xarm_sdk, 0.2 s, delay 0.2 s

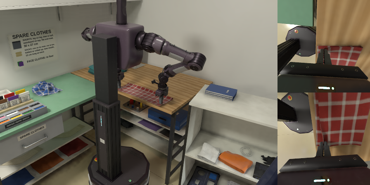R 258 -211 828, 8 7 -99, 100 1 8, 2. L 259 224 828, 8 -7 -99, 100 0 8, 2. Base. Camera -1088 -1038 1661, 71 55 -43, 62 -78 2
right.set_servo_cartesian([258.3, -211.5, 828.1, 175.5, -3.9, 90.6])
right.set_gripper_position(16)
left.set_servo_cartesian([259.3, 223.9, 828.3, 175.4, 3.8, 89.7])
left.set_gripper_position(15)
base.move(0.0, 0.0, 0.0)

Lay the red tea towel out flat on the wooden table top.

right.set_servo_cartesian([245.2, -212.5, 828.6, 169.3, -4.0, 91.1])
right.set_gripper_position(37)
left.set_servo_cartesian([247.6, 224.0, 828.3, 169.3, 4.1, 89.3])
left.set_gripper_position(34)
base.move(0.1, 0.0, 0.0)
